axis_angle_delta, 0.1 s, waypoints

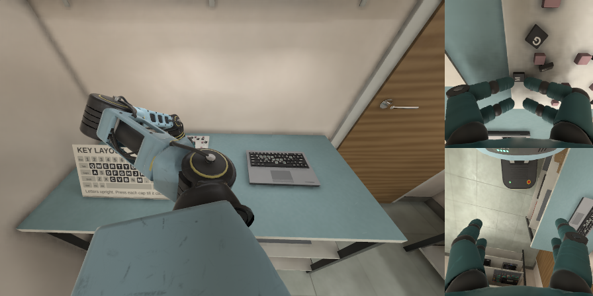R 285 -6 1236, 0 0 -100, 0 100 0, 112, tips 19 -66 131, 19 66 131, -19 66 131, -19 -66 131. L 29 654 807, 27 -7 -96, 25 97 0, 12, tips 19 14 109, 19 -14 109, -19 -14 109, -19 14 109. Base. Head 77 42. Camera 69 84 1375, 16 72 -68, 98 -22 0

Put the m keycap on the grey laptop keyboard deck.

right position: 0.0 0.0 0.0
left position: 0.0 0.0 -0.1; rotation: 0.23 0.34 -0.91 0.4; gripper: 0.1; thumb: 0.0 -0.5 0.0; index: 0.0 0.5 0.0; middle: 0.0 0.5 0.0; ring: 0.0 -0.5 0.0
base: 0.0 0.0 0.0
head: -1.0 -0.2
